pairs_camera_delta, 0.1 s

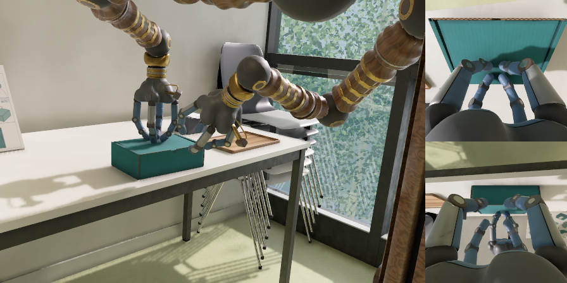R -45 -10 1131, -50 54 68, -83 -51 -21, 60, tips 0 -39 179, 38 0 178, -2 41 180, -39 2 179. L -178 -19 1239, -6 97 24, -6 24 -97, 25, tips 0 23 180, 23 -2 180, 0 -21 178, -22 0 178. Base. Camera 1128, 6 -97 -24

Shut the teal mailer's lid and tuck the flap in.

R: position x=+25 y=-24 z=+13 rotation rx=+2.6 ry=-2.2 rz=-2.8 grip=-16 thumb thumb_x=+0 thumb_y=+10 thumb_z=+0 index index_x=-9 index_y=+0 index_z=+1 middle middle_x=+1 middle_y=-10 middle_z=+0 ring ring_x=+11 ring_y=-2 ring_z=+0 | L: position x=+0 y=+4 z=+1 rotation rx=+0.0 ry=-0.1 rz=-0.1 grip=+4 thumb thumb_x=+0 thumb_y=+4 thumb_z=+2 index index_x=+2 index_y=+0 index_z=+1 middle middle_x=+0 middle_y=+0 middle_z=+0 ring ring_x=+0 ring_y=+0 ring_z=+0 | base forward=+0 left=+0 turn_left=+0.0
